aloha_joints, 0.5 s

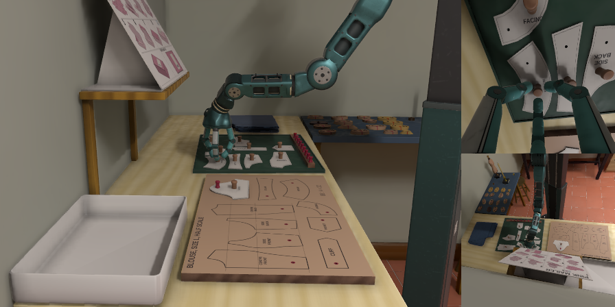R joints -27 26 63 -25 -56 -140, 541 196 35, 0 0 -100, -100 8 0, 26, tips 0 -20 152, 18 11 152, -20 11 152. Torso joints 766. Base. Camera -304 1450 455, 52 -81 -27, -84 -54 0
[-0.480, 0.446, 1.097, -0.432, -0.973, -2.439, 0.18, 0.000, -0.020, 0.152, 0.018, 0.011, 0.152, -0.020, 0.011, 0.152, 0.766, 0.000, 0.000, 0.000]

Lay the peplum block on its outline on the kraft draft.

[-0.480, 0.449, 1.067, -0.440, -0.946, -2.425, 0.07, 0.000, -0.010, 0.153, 0.011, 0.007, 0.152, -0.015, 0.008, 0.152, 0.766, 0.000, 0.000, 0.000]
